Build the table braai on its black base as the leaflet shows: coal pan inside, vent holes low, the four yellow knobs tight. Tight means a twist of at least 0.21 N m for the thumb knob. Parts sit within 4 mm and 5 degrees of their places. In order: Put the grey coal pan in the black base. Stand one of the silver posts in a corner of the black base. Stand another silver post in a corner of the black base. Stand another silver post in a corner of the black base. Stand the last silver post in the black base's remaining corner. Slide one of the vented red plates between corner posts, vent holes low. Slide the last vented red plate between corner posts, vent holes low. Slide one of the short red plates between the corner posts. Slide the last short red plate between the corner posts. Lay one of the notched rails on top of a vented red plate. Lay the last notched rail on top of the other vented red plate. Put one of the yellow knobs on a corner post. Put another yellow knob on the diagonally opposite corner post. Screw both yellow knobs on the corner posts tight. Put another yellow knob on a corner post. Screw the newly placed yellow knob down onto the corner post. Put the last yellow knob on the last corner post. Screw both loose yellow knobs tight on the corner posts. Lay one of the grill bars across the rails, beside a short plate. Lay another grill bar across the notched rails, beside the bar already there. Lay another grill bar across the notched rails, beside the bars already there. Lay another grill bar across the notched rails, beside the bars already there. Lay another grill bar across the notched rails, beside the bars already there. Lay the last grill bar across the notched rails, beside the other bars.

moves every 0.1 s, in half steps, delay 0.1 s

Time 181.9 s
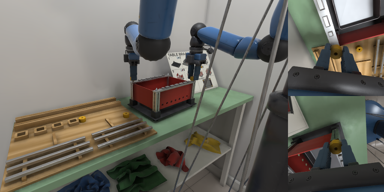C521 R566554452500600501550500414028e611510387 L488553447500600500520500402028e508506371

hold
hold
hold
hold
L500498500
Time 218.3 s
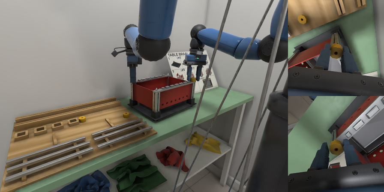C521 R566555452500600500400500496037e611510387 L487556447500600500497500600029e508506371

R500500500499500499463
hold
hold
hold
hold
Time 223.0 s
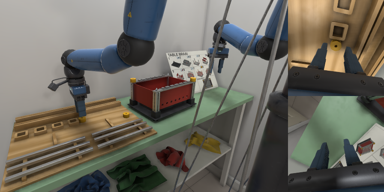C521 R602549471500600500401500513038e615509394 L433580404500600500444500583042e496508358

hold
hold
hold
L501518501
L504538501
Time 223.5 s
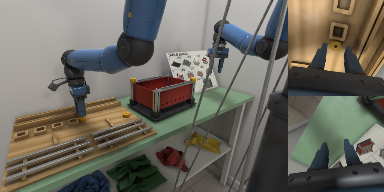C521 R602548471500600500401500512038e615509394 L433581404500600500444500583042e496508358

L503538500
L500526500
L500512500501500501500
hold
L500500500
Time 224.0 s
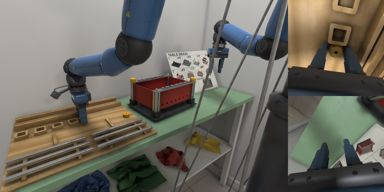C521 R602548471500600500401500513038e615509394 L433589404500600500444500583042e495507359

L500500500500500500460
L500498500500500500460
L500498500500500500460
L500500500500500500460
hold
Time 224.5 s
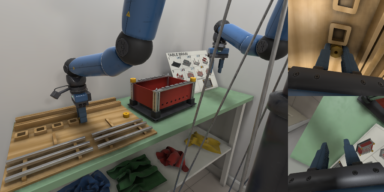C521 R602549471500600500401500513038e615509394 L433588404500600500445500583029e495507359

hold
L500496500
L500472500
L503448503500498500500
L517444511500492500500
L531448522499488499500
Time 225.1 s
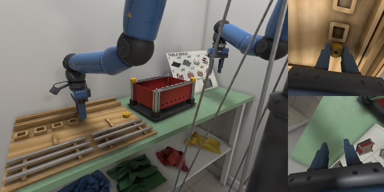C521 R602549471500600500401500513038e615509394 L433583404500600500444499583028e497508358

L548450539499480499500
L564452552500472500500
L573452557500470500500
L575450560501468499500
L575450560500468497500
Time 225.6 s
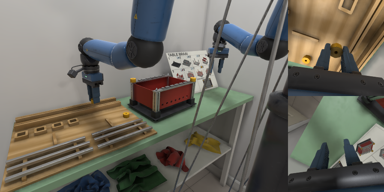C521 R602549471500600500401500513038e615509394 L448569416499600500428499569028e503509357

L574450559500468497500
L574450559501468499500
L575450560500468500500
L575452560499468499500
L577456562500466497500
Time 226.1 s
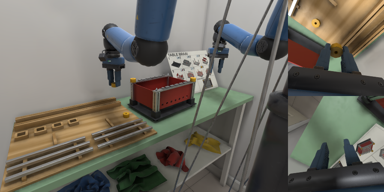C521 R602548471500600500401500513038e615509394 L468555432499600500410499544028e506508362

L578466566501466499500
L581476566500466500500
L581488566500464500500
L581498566501464499500
L583502567501464499500
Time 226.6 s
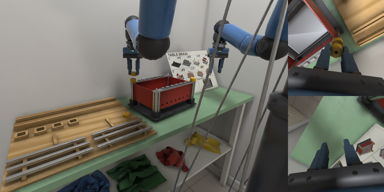C521 R602548471500600500401500513038e615509394 L488547448499600499401499516028e508505374

L583502567501466499500
L583502567501466499500
L581504566501464499500
L581504566501464499500
L583502567501464499500
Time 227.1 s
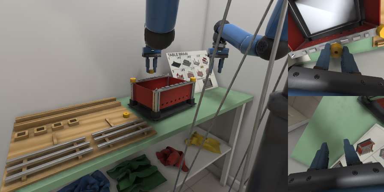C521 R602548471500600500401500513038e615509394 L513548468500600499402499478028e515499389

L583502567501464499500
L578504563501466499500
L565502553500472500500
L548500539501480501500
L524500521503490500500
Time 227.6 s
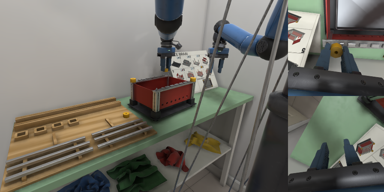C521 R602549471500600500401500513038e615509394 L535549485500600499414499449028e524485407

L506500506501496499500
hold
hold
hold
hold
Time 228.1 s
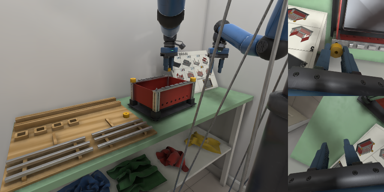C521 R602548471500600500401500513038e615509394 L538549488500600500417500444028e526482410

hold
L501500499
hold
hold
hold
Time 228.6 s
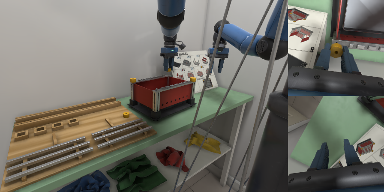C521 R602549471500600500401500513038e615509394 L538549488500600500417500444028e526482409

L500508500
L499520499
L500524500
L501522499
L501512499
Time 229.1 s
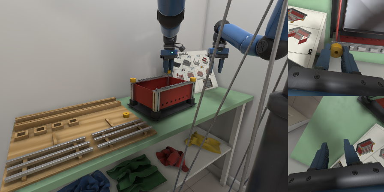C521 R602549471500600500401500513038e615509394 L538552488500600500417500444028e526481410

hold
hold
R500500500500472500500 L500502500500500500510
R500500500500444500500 L500498500
R500500500500434500500 L499476499
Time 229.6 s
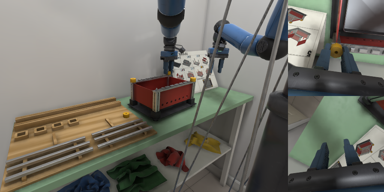C521 R602548471500600500400500504038e615509394 L538554488500600500417500444028e526481410

R500498500500432500500 L496452496500500500510
R500498500500432500500 L489456486
R500498500500434500500 L477474469
R500500500500434500500 L460492447
R499500499500432500500 L446506430
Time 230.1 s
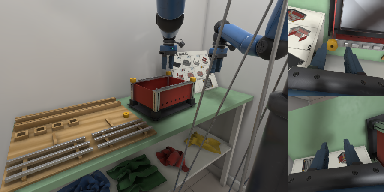C521 R602548471500600500418500443038e615509395 L536546484500600500417500444042e524487405

R499498499500432500500 L437512418
R499498499501434499500 L433512414
R500498500501434499500 L433514414
R497500500500436500504 L433514414
R475500506500452500500 L434514413
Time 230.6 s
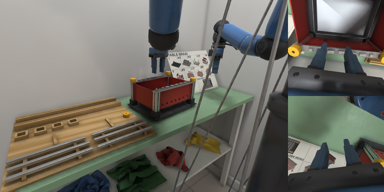C521 R602548471500600500469500405038e615509394 L519548463500600500417500444042e516502384

R446498515500470500500 L434514413
R424496520500476500500 L433514414
R411496522500474500500 L431514416
R407496523500472500500 L433520417
R407494523501470501500 L437532418
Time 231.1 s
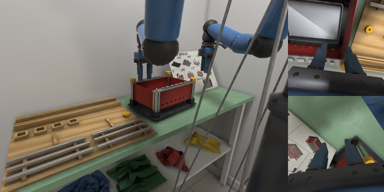C521 R586548475501600500503500400042e610507401 L500552439500600500417500444042e513509362

R407494523501470501500 L446552427
R407496523499472501500 L453570437
R407496523499472501500 L459582448
R407496523501470501500 L466586458
R407496523501470501500 L474574466
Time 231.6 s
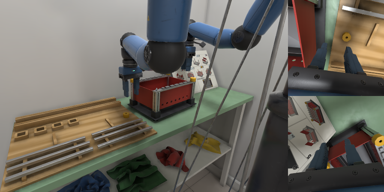C521 R560547482500600500531500405042e598501413 L486567420500600500417500444042e515511346

R414494522501472501500 L480556475
R429494518500478500500 L489528486
R449496512500486500500
R475498506501492501500
L503500500
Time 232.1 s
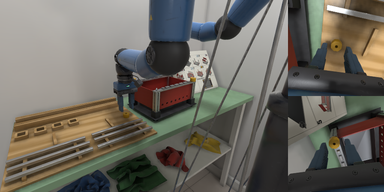C521 R540546487501600500551499414042e585491422 L481580414500600500417500444042e516511343

hold
hold
hold
hold
R501518501499500501500 L497520500
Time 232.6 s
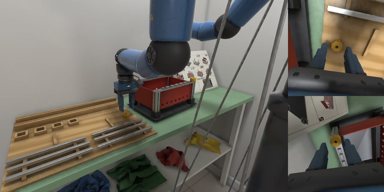C521 R538546487500600501553500415042e585491422 L481580414500600500417500444042e516511343

R503536503 L494538500501500499500
R503536503 L496538499
R501526501 L499526499
R500514500 L500514500
hold
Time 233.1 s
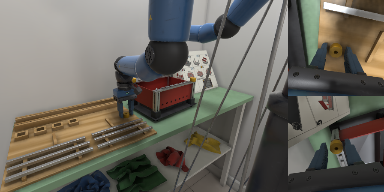C521 R539553488500600500553500415042e585491423 L481588414500600500417500444042e515511344

hold
R501498499500500500460 L501500499500500500460
R501500499500500500460 L500500500500500500460
R500500500500500500460 L500500500500500500460
hold
R500500500500500500471 L500498500500500500469
